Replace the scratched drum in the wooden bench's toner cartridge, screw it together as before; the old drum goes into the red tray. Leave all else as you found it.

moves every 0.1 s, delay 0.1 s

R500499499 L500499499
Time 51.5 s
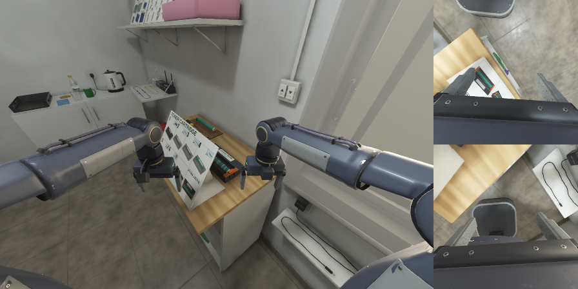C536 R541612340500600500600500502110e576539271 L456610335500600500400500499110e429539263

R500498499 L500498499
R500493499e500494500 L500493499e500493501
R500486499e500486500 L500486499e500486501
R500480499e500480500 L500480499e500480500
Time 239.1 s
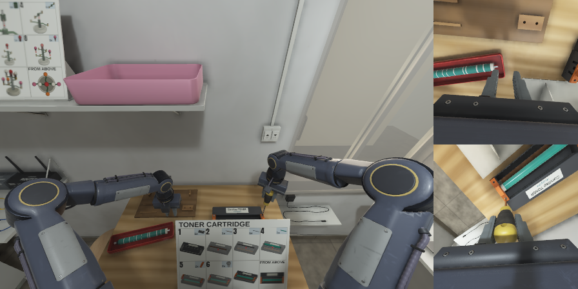C536 R562655359500600500415500553032e590557296 L450675350500600500600500502026e400580301

hold
R500502499500523501500
R500502499500547501500
R500502499500556500500
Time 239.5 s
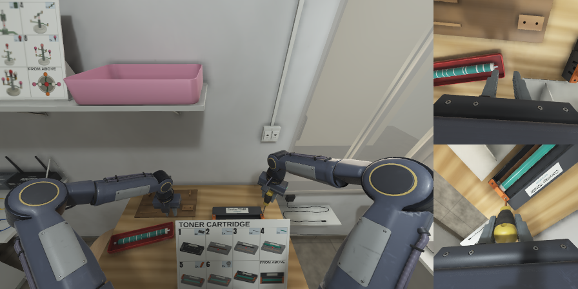C536 R562655359500600500431500572032e588556296 L450675350500600500600500502026e400580301

R500502499500557500500
R500502499500557500500
R500502499500557500500e491498502
R500502499500558500500
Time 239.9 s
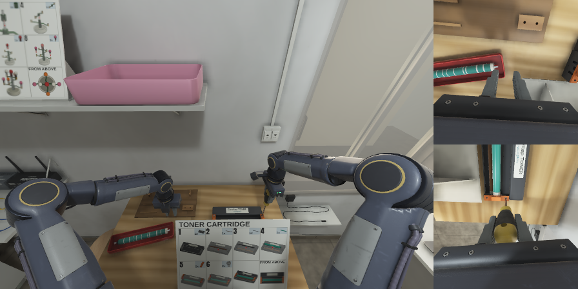C536 R562655359500600500506500600032e583554297 L450675350500600500600500502026e400580301

R500502499500558500500
R500502499500556500500
R500502499500556500500
R500502499501557500500
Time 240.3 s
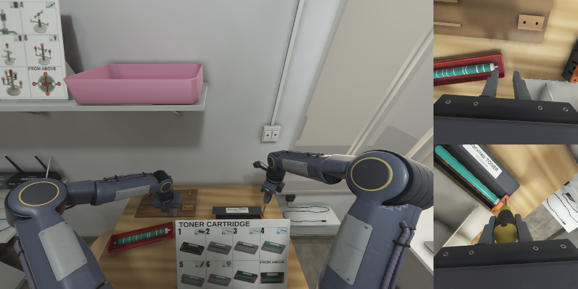C536 R562655359500600500579500562032e578552297 L450675350500600500600500502026e400580301

R500502499501557500500
R500502499500558500500
R500502499500556500500
R500504499500546500500
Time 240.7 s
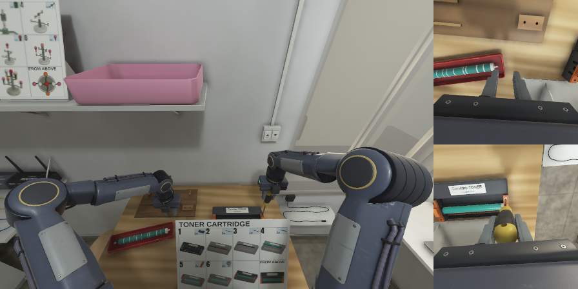C536 R562655359500600499599500484032e572550297 L450675350500600500600500502026e400580301

R500506499501537500500
R500506499501533500500
R500507499500532500500
R501507499500532500500
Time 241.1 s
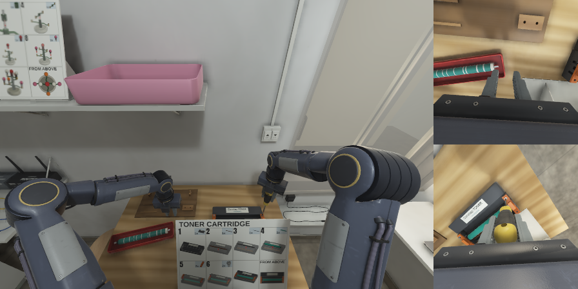C536 R562655359500600500576499435032e568549298 L450675350500600500600500502026e400580302

R501507498501531501500
R501507498501532500500
R500507499501531500500
R501507499500524500500
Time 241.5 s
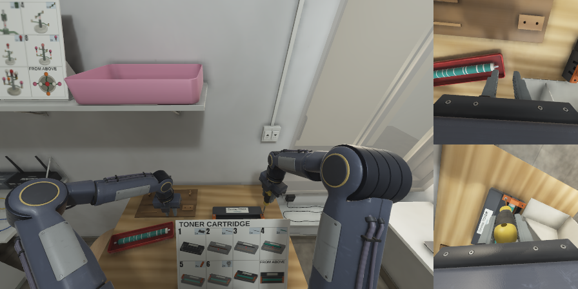C536 R562655359500600500540499409032e565549298 L450675350500600500600500502026e400580302

R501507499500517500500
R501507498501513501500
R501507498501512500500
R500507499501512500500
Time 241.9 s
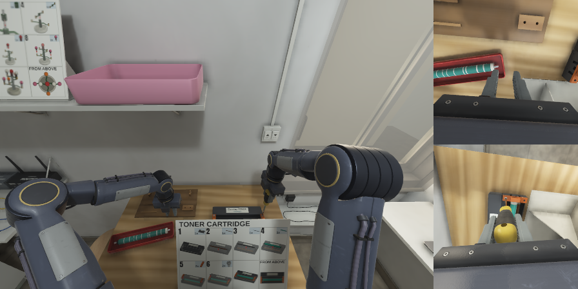C536 R562655359500600500517500401032e563549298 L450675350500600500600500502026e400580302

R501507499500512500500
R501499499500500500500
hold
hold
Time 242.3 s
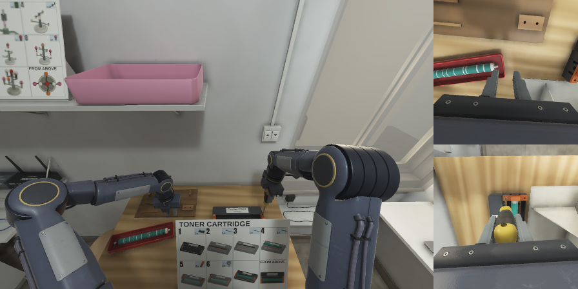C536 R562655359500600499513499401032e562548297 L450675350500600500600500502026e400580301

hold
hold
hold
R500499499500497500500
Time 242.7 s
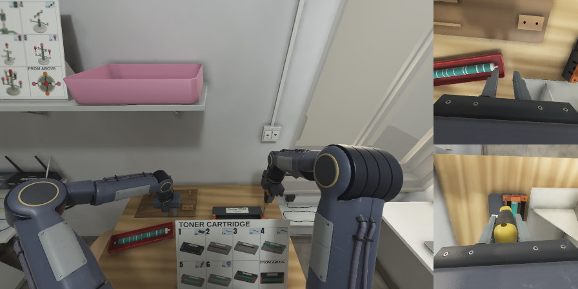C536 R562655359500600500513500401032e562548297 L450675350500600500600500502026e400580301

R500497499500495500500
R500493499500496500500
R501488499
R500485499500498500500
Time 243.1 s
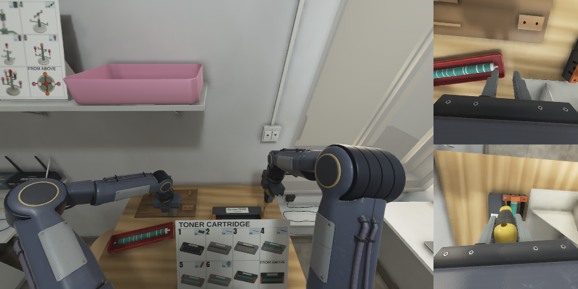C536 R562653359500600499518499402032e563548295 L450675350500600500600500502026e400580301

R498485499500495500500
R493490499500486500500
R488495499500475500500
R483498499500462500500
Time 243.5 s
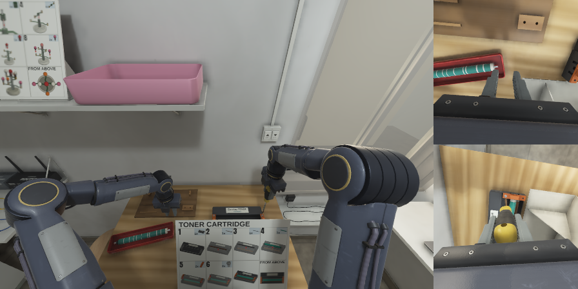C536 R560648359500600499533499406032e564546294 L450675350500600500600500502026e400580301

R478499499500452500500
R476500499500448500500
R475500499500446500500
R474499498500444501500
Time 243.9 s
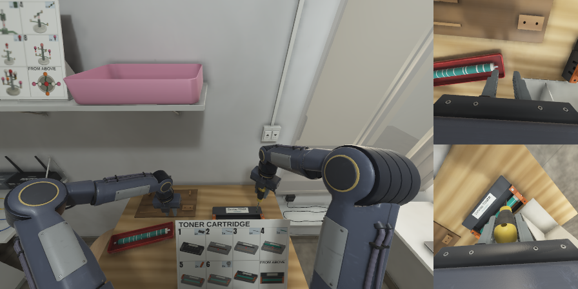C536 R551648359501600500587499451032e565547295 L450675350500600500600500502026e400580301

R475499498500444501500
R475500499500445500500
R474500499500445500500
R474499499500444501500
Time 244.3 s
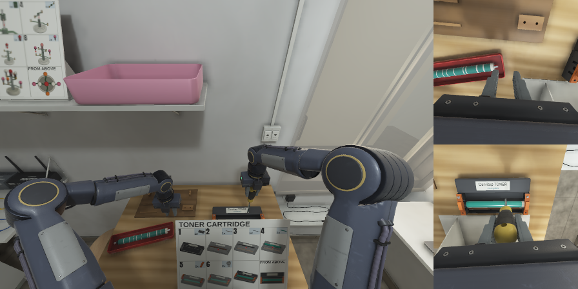C536 R539648359500600500595500531032e566549297 L450675350500600500600500502026e400580301

R475499498500444501500
R475499499500444500500
R475499499501444500500
R475500499500445500500
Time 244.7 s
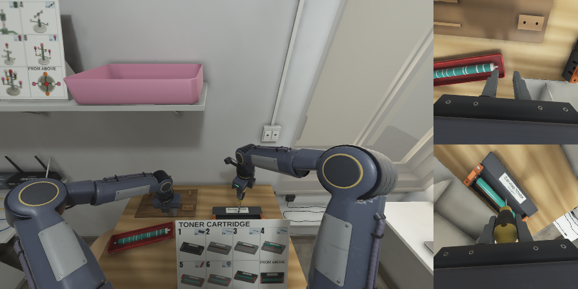C536 R528648358500600500541500591032e567552302 L450675350500600500600500502026e400580301

R475500498500445500500
R474500498500443500500
R475499499500445501500
R475499499500445501500
